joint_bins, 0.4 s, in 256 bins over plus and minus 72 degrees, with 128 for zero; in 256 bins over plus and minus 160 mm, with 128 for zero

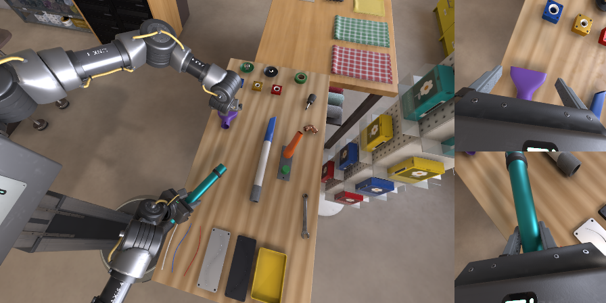R joints 60 -9 -93 83 -45 -44 -88, 446 217 938, 33 50 -80, 88 -48 7, 34. L joints 69 59 -94 72 -78 -32 25, 455 652 927, -8 52 -85, 99 14 -1, 110. Torso joints 877. Camera 624 105 1697, -13 39 -91, 97 26 -2

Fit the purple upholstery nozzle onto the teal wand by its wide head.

128 128 128 128 128 128 128 0 121 126 127 120 140 129 121 254 128
